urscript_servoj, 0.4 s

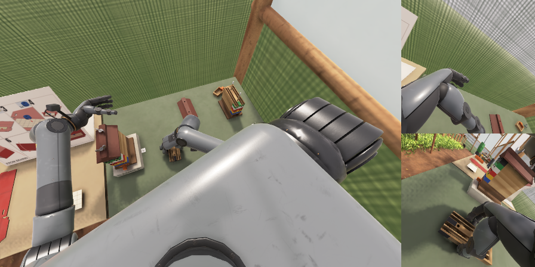R joints -13 19 -36 118 28 -65 -36, 359 -41 18, 0 0 -100, 37 93 0, 53, tips 17 12 124, 27 82 125, 6 82 124, -13 40 61. L joints 17 28 -15 99 67 -53 50, 616 88 211, -9 -91 -39, -97 -2 25, 96, tips 17 13 122, 29 -106 123, 6 -107 125, -18 -107 121. Torso joints 760. Base. Camera 100 -34 692, 35 -24 -91, -57 -83 0
servoj([-0.2352, 0.3245, -0.6248, 2.0577, 0.4901, -1.1335, -0.6251]) # right
rq_move(114) # right
set_thumb([0.017, 0.012, 0.124]) # right
set_index([0.027, 0.082, 0.125]) # right
set_middle([0.006, 0.082, 0.124]) # right
set_ring([-0.013, 0.040, 0.061]) # right
servoj([0.2908, 0.4902, -0.2675, 1.7312, 1.1738, -0.9258, 0.8655]) # left
rq_move(0) # left
set_thumb([0.017, 0.013, 0.122]) # left
set_index([0.029, -0.106, 0.123]) # left
set_middle([0.006, -0.107, 0.125]) # left
set_ring([-0.018, -0.107, 0.121]) # left
set_torso([0.760])
set_base([0.000, 0.000, 0.0000])

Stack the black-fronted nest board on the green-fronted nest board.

servoj([-0.2291, 0.3339, -0.6127, 2.0866, 0.5017, -1.1609, -0.6155]) # right
rq_move(152) # right
set_thumb([0.018, 0.025, 0.122]) # right
set_index([0.026, 0.075, 0.124]) # right
set_middle([0.006, 0.076, 0.124]) # right
set_ring([-0.013, 0.041, 0.058]) # right
set_base([0.000, 0.000, -0.0002])
